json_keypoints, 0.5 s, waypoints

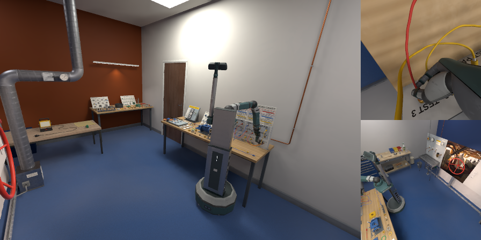R 444 -428 872, 27 -81 -53, 15 57 -81, 0, tips 17 38 124, 18 59 126, 6 44 67. Base. Camera -1796 -438 1711, 82 50 -28, 53 -85 5
{"arm": {"points": [412.1, -331.5, 935.3, 442.5, -434.1, 880.1, 445.5, -422.6, 864.0], "thumb": [17.4, 38.2, 123.8], "index": [17.8, 58.8, 125.9], "middle": [6.5, 44.1, 66.8]}, "base": [0.0, 0.0, 0.000]}

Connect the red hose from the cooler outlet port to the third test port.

{"arm": {"points": [401.5, -316.4, 944.8, 430.9, -423.3, 895.8, 436.0, -403.8, 868.2], "thumb": [15.4, 26.8, 124.0], "index": [15.5, 67.0, 125.2], "middle": [5.5, 43.7, 77.4]}}
